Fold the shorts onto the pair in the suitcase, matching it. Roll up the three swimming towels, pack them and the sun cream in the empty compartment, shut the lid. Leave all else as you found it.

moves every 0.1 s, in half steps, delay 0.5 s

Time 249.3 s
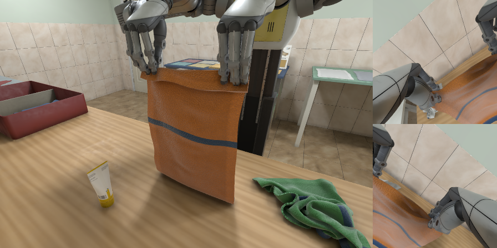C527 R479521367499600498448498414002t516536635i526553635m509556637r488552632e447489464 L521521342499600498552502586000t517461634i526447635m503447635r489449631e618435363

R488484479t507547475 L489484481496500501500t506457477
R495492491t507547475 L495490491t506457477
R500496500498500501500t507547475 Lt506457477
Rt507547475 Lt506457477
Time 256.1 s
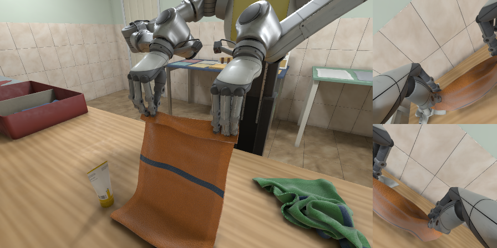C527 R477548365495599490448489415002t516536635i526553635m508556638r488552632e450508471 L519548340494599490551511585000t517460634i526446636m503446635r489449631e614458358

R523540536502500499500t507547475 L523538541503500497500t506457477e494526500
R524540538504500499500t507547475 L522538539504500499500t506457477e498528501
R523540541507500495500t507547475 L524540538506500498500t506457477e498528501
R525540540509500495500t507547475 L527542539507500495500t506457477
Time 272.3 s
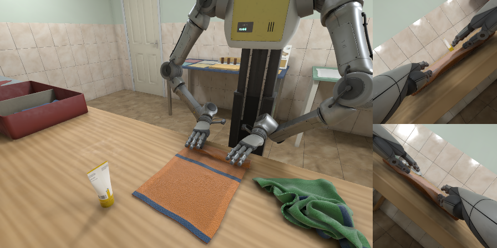C527 R514625427482586452469449420039t530605600i529655604m505666610r481657605e479554528 L552625402466586461556551565039t530395601i529345605m505335611r481344605e631543389

R481498471 L483500470
R484498474 L484498474
R488498479 L486498479
R492498484 L490498484e487492494
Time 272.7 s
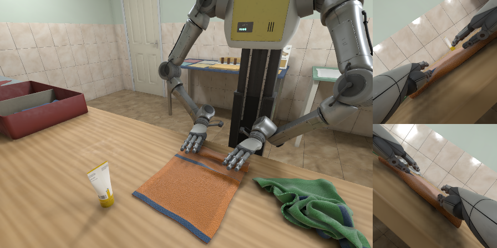C527 R510625420482586452469449420039t530605600i529655604m505666610r481657605e477553522 L547625395466586461556551565039t531395601i529345605m505335610r481344605e628540386

R494498489 L495498491
L499498496
hold
hold
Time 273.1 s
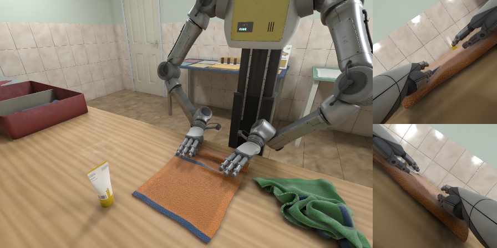C527 R506625413482586452469449420039t530605600i529655604m505666610r481657605e476553518 L543625388466586462556551565039t531395601i529345605m505335611r481344605e626538384

R501490502 L502490499
R501480502 L503480501
R503472503 L501470504
R503464503502500499500e484490503 L501464504499500498500
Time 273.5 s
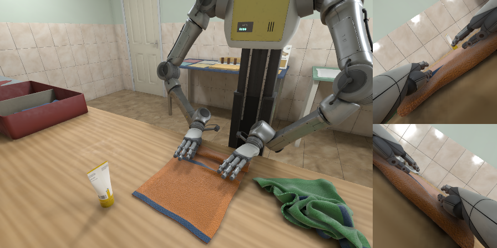C527 R504625410482586452469449420039t530605600i529655604m505666610r481657605e476553516 L541625386466586462556551565039t531395601i529345605m505335610r481344605e625537383

R502456506509500497500e476484504 L504458505506500494500
R505452507519500493500e474482505 L505452509515500488500e506456464
R508450512523500492500e475480502 L508452512519500483500
R512452517525500491500e473480497 L510454516519500483500
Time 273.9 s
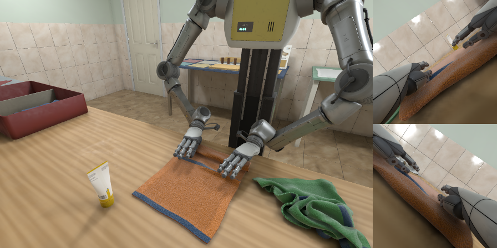C527 R504623410482586452469449420039t530605600i529655604m505666610r481657605e476552517 L542623386466586462556551565039t531395601i529345605m505335610r481344605e625536382

R513456525525500491500e475480494 L514456521519500483500
R516460528525500491500e476480493 L518458526519500483500
R516466528521500493500e482484491 L518466526518500485500
R515476524517500494500e487488492 L514476523515500488500
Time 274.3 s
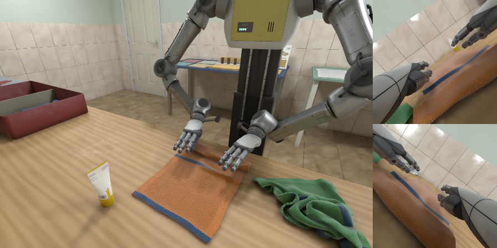C527 R505615412484590459468456416039t530605600i529655604m505666610r481657605e471549519 L542615387471589466559545568039t531395601i529345605m505335610r481344605e627530377

R511484519513500495500 L511482519509500490500
R509488514509500497500 L509486514506500494500
R505492509 L507494508503500497500
L503498503
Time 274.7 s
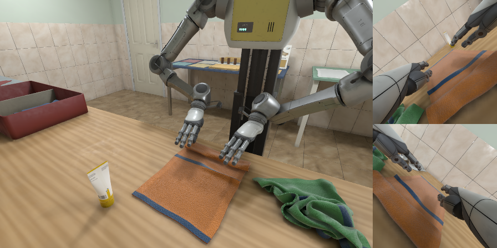C527 R508605417491597476465475410039t530605601i529655604m505666610r481657605e465545518 L546605392483597481563526573039t531395601i529345605m505335610r481344605e629521371

hold
hold
Lt500500501
Lt497510510i499505506m500502502r500500501
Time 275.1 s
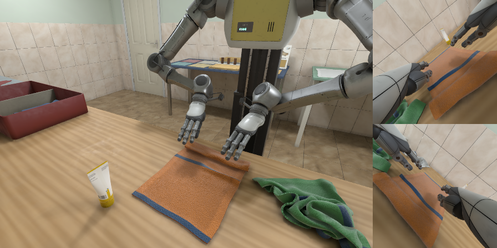C527 R510602422495599486464485408039t530605601i529655604m505666610r481657605e463543518 L548602396490599488565515575039t531395601i529345605m505335610r481344605e629517368

Lt491540529i498513514m501514512r501506507
Lt484576535i497529524m501530520r504519517
Lt482598522i497537524m501539518r506526519
Lm501532512r506529517
Li499515507m501522506r504524510
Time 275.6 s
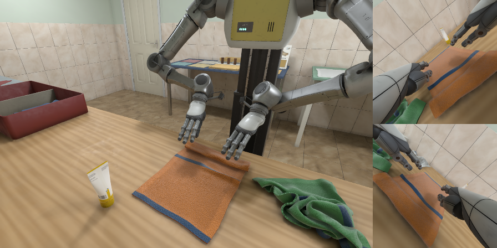C527 R510601422495599487464486408039t530605601i529655604m505666610r481657605e463543518 L549601396491599489565514575039t530395601i529345605m505335610r481344605e629517368

Lt497518496m500512503r502516506
hold
Rt500500501i500500501r500502498
Rt497490510i499495506m500497502r500501498 Lr500501500
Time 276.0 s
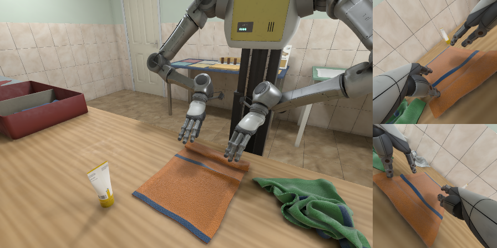C527 R510601422495599487464486408039t530605601i529655604m505666610r481657605e463543518 L549601396491599489565514575080t516465638i526373628m506364630r485361621e629517368

Rt491460529i498483517m501488511r501498503
Rt484423535i497468525m501467521r504483515
Rt482402522i497467522m502464519r506466522
Ri498478513m501466513r506464520
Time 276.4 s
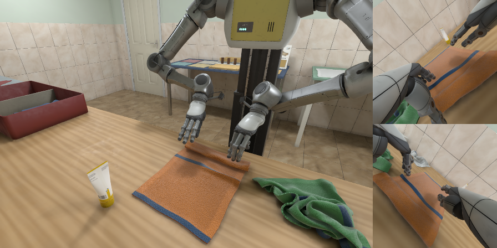C527 R510601422495599487464486408039t530605601i529655604m505666610r481657605e463543518 L549601396491599489565514575104t509508634i525389635m506387636r489386631e629517368

Rt493455495i499487506m501479505r504477510
Rm500487502r502488504
hold
Rt500502500i500497501m500496500r500495501 Lt500497501i499500500m500502500r500502500
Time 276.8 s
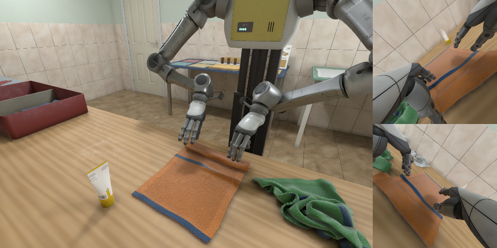C527 R510601422495599487464486408060t522568628i527638621m505651623r482652611e463543518 L549601396491599489565514575104t509510633i525389635m506387636r489387631e629517368

Rt501507501i500495501m500494500r500494500 Lt501493501i500503500m500505500r500505500
R501498502500502500500t502510501i500492501m500491500r500492500 Lt502490501i500507500m500508500r500508500
R501498502500506500500t502511500i500490500m500490500r500490500 L503500501499498503500t502489500i500509500m500510500r500510500
R501500504498508501500t502511500i500490499m500489500r500490500 L503500501497496503500t501491500m500511500r500511500
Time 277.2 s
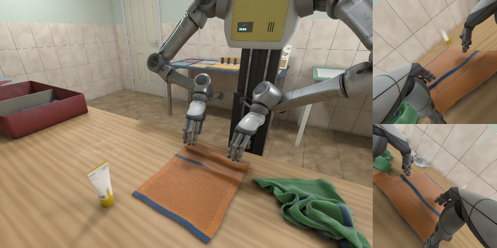C527 R510601422495599487464486408104t509492633i525613635m507615635r489616631e463543518 L549601396491599489565514575104t509510633i525389635m506387636r489387631e629517368

R501500504499508503500t501504500i500491499m500489500r500489500 L504500501495496504500t501492500i500506499m500511500r500511500
R499502504499508503500t501504500i500497500m500495500r500496500 L504502501495496504500t501491500i500507500m500511500r500511500
R499502504498508501500i500496500m500496500r500496500 L502502499495496504500t502491500i500509500m500510500r500510500
R501502504498510501500t500505500m500501500 L503504501495496504500t500498500i500510500m500505500r500505500
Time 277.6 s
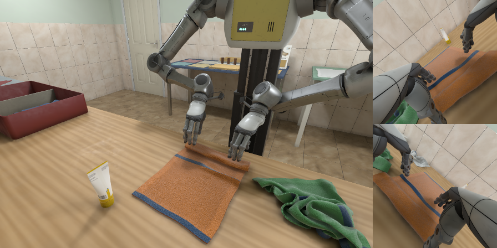C527 R510601422495599487464486408094t510497634i525607636m506608635r489608632e463543518 L549601396491599489565514575094t510503634i525394637m506392636r489392631e629517368

R501504504498510501500t501513500i500492500m500497500 L503504503495496504500t500498500i500503500m500504500r500503500
R501504504498510501500t500501500i500499500m500499500r500499500 L503504501495494504500t500498500i500503500
R501504504498510501500 L503506501495494504500
R501504504499510503500t499494500 L503506501495496504500t501487498i500509499m500504499
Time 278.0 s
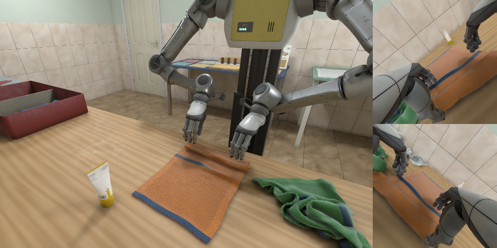C527 R510602423493599486458485410073t511506634i525596635m506595635r489596632e466545518 L549602396489598486562518576071t512492634i524403636m506406636r489406631e630519370

R501506502499510503500e508508493 L503506501497496503500t500499500i500501500m501500500
R501506502498508501500 L501508502496496501500
R501506502498508501500 L501508502m500498500
R501508502500508500500 L501510502e494502502
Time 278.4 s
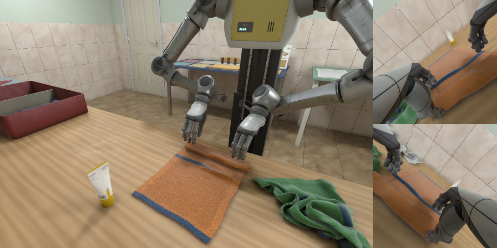C527 R510603423492599485452484414060t513515634i525590635m506593635r489594632e469547519 L549603396486597482559523578059t512487634i524411636m506413636r489412631e630522372

R503510501 L501512502e494500500
R501514502 L501514502
R501518502 L503514501
R501520502 L503514501
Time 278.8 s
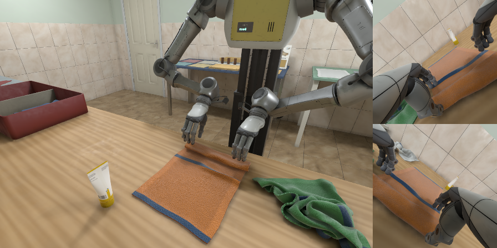C527 R510604424490598485447482417067t512510634i525592635m506593635r489594632e471549519 L550604396485597479556526579050t513481634i524415636m507414635r489412631e630525374

R503518501 L501514502
R503516501 L501514502
R501512502 L501510502
R501508502 L502506499
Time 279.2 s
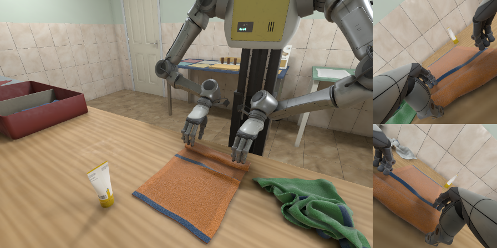C527 R510607424490598485443482420067t512509634i525592635m506593635r489594632e473551519 L549608396485596478556526579056t513485634i524413636m506413635r489412631e629526374

hold
hold
L501500502
hold
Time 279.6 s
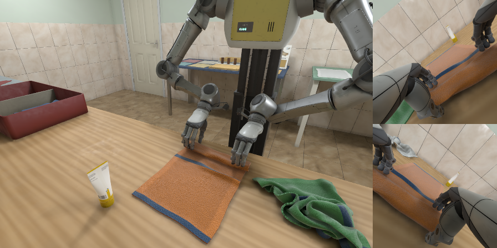C527 R510611424490598485443482420067t512509634i525592635m506593635r489594632e475552519 L549611396485596478556526579056t513485634i524413636m506413635r489412631e629528376

R500498500498500501500t500502500i500498500m500498500r500499500 Lt500498499i500502499m500501500r500502500
R501498502497500503500t501505500i500494500m500495500r500495500 L501500502499500503500t501494500i500505500m500505500r500505500
R503498503495500504500t501508500i500491500m500492500r500492500 L501500502495500504500t501491500i500508500m500508500r500508500
R503498503495500504500t502510500i500490500m500490500r500490500 L503498503495500504500t502489500i500510500m500511500r500510500
R503498501495500504500t502510500i500489500m500489500r500489500 L503498503495500504500t502490500i500511500m500511500r500511500e496502501
R501500502495500504500t502510500i500489500m500488500r500489500 L501500502495500504500t502490500i500511500m500511500r500511500
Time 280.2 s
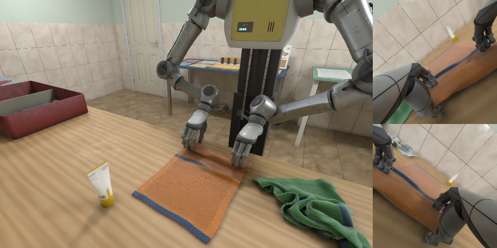C527 R510612424490598485443482420067t512509634i525593635m506593635r489594632e475552520 L549612396485597478556526579056t513485634i524413636m506413635r489412631e629529376

R501500504495500504500t501509500i500489500m500489500r500489500 L501500502495500504500t500497500i500505500m500504500r500506500
R501500504495500504500t501509500i500489500m500489500r500489500 L501500502495500504500t501486496i499509497m500505498r500506500
R501500502495500504500t502509500i500495500m500495500r500494500 Lt503470489i498517494m500509497r500506500
R503498501493500505500t500503500i500495500m500495500r500494500 L503498503497500503500t505461481i498523491m500512495
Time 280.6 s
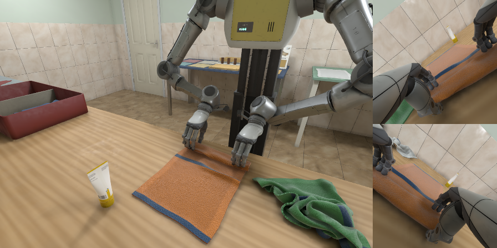C527 R510612424488598482444479420052t513517634i525584635m506586635r489586632e476552520 L550612396483596476555529578039t514476634i524421636m506421635r489420631e630530377

R503498503492500503500t501503500m500497500 L503500503495500504500t503471485m500510496
R501500504495500504500t500500499i500499500m500499500r500496500e497498497 L503500501494500502500t502474486m500509497r500503500
R501500502495500504500t501516495i499492497m500496498r500495500 L501500502494500502500t502478489i497516494m500508498
R500500500495500504500t503528489i498485494m500492496r500495500 L501502502495500504500t501481491i497515495r499503500
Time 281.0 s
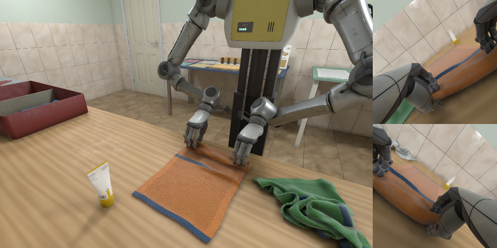C527 R510612424485597479444474421026t515528634i525570635m506571635r489572632e477553521 L549612396481594473554533577020t516467634i524432635m506430635r489430632e629531378

R503500501495500504500t503528489i498484494m500491497 L503502501495500504500t501485494i498513496m499507498r499503500
R503500503495500504500t501519493i498488496m500494498 Lt500490497i499510497m499505499
R501500504495500504500t501516494i499489496m500495498 L501500502499500503500t500495499i500507498m499504499r500502500
R501500502495500504500t500512496i499491497m500496499r500498500 L501500502t499498500i500505499m500503500r500502500
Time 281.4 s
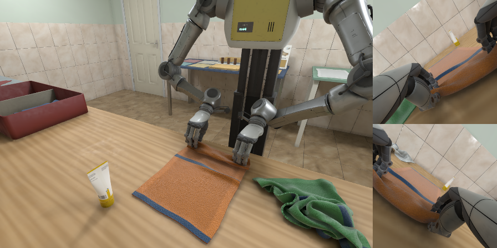C527 R510612424482595474445469422017t516533634i525566636m506567635r489566632e477553522 L550612396479593470554537576002t518454630i525437634m507435633r489436632e629532379

R503500501495500504500t500507498i499492498r500497500 L501500502498500501500t499500500i500504499
R503502501494500502500t499504500i499495499m499497500 Lt499502501i500503500m500502500
R501502502494500502500t499501500i499496499m499498500 Lt499502501i500502500
Rt499501500r500498499 Lt499502501i500501500
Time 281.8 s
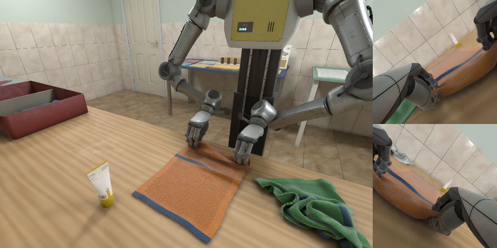C527 R510612424480594471446465424003t518543631i524562634m507563634r489562632e478554522 L550612396477591467553541575003t518455631i524437634m506436634r488439632e630533380

Rt499500500i500497499 Lr500501500
Rt499499501
Ri500498500 Lt500501500
Rt500499500
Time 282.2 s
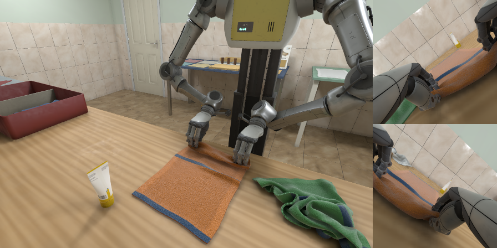C527 R510612424477592467447460425004t517542632i524562635m507563635r489559632e479554523 L550612396476591466552542574005t517458632i525438635m506437635r488441632e630534380

Rr500498500
hold
R500496500504500499500t500501500 L500496500505500496500
R500494500509500495500 L499494498508500493500
R499492498514500491500 L499492496514500491500e495476480
R497488497519500487500t500501500 L499488496519500487500i500499500e496468476
R494486496524500483500 L499486496524500483500e499462473
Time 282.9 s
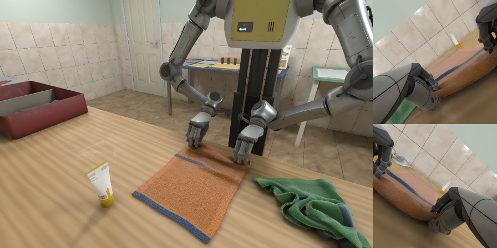C527 R510613424476591466447459426007t517538634i525561635m506562635r489558631e479554523 L550612396476591466552542574008t517462634i525439635m506437635r488442632e629534380

R496484495527500480500 L499486496529500479500e496458470
R496486495531500479500 L496486495529498479500e491456469
R495488493531498480500 L497488497529498479500e488456472
R498490494529498481500 L496490495531500479500e489454474
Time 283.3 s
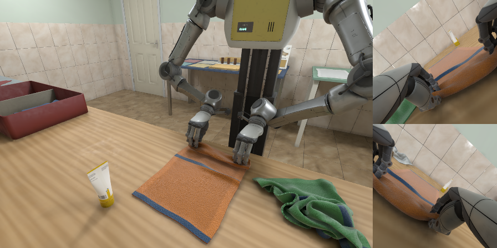C527 R510612424480594472446465423007t516538634i525561635m506562635r489557631e478554522 L549612396480594472554535577008t517462634i525439635m506438635r488442632e629531378

R498490494529500479500 L498490494531500479500e485452476
R495490493531500479500 L496490495529500479500e479454478
R496494495531500479500 L497494497529500479500e476456479
R496496495531500480500 L496496495531498479500
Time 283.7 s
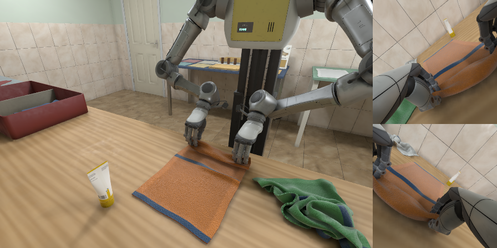C527 R509610423494599492443490419007t516538634i524561635m506562635r489556631e473551518 L549609395494599491557510582008t517462634i525438635m506438635r488442632e628522372

R496496495529498481500 L498496494531498479500
R496498495529498479500e486478454 L498498494529500479500
R496502495531500479500 L498500494529500479500
R496504495531500480500 L499504496529500479500e454466495
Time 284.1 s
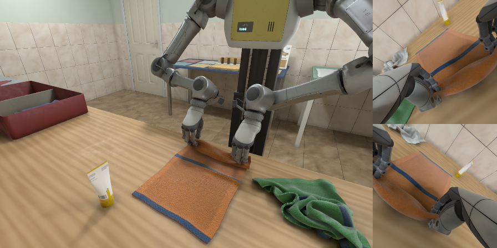C527 R509608423508599511443514419007t516538634i524561635m506562635r489556631e469547510 L549608395508599511556486581008t517462634i525437635m506438635r488442632e625513367

R498504494529500481500 L497504497529498481500
R499504496526500482500 L497504497526498482500t500501500
R499502498520500484500 L499504498520500484500t499503501i500497500m500497500r500492500
R502502499515500488500 L502504499515500488500m500496500
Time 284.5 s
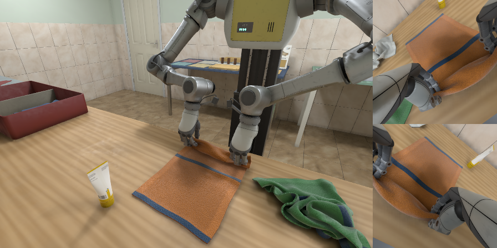C527 R509608422523591534448541425007t516538634i524561635m506562635r489556631e465543501 L549608395523591534551459575008t517462634i525437635m506438635r488442632e619504363

R500502500511500494500 L501502502510500492500m501496501
R500500500 L503500501505500496500m501496501
L503500501
R503498501500500500500 Li500499501m500496501
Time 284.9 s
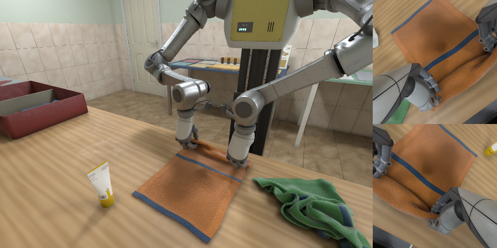C527 R508608422536577553457564437007t516538634i524561635m506562635r489556631e465541492 L548608394536577553543436564008t517462633i525438635m506438635r488442632e610499363

Lm500499501
Lm500501500
Lm500501500r500499500
L503496503497500503500t499504500i500496500m500497500r500495500
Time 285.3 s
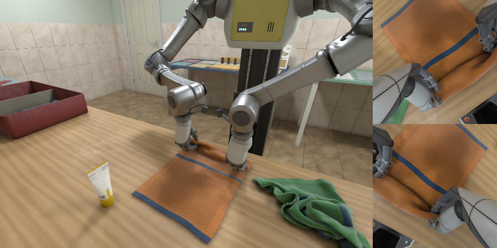C527 R508609421541568561462574444007t516538634i524561635m506562635r489556631e466540488 L548609394541568561538426556013t516465635i525435635m507436635r488434632e607499364

L504492505493500505500t499507500i500492500m500493500r500492500
L505490507486500509500t499509500i500491500m500491500r500491500
L507488508481500513500
L508488512478500516500
L511488513472500518500e528506496
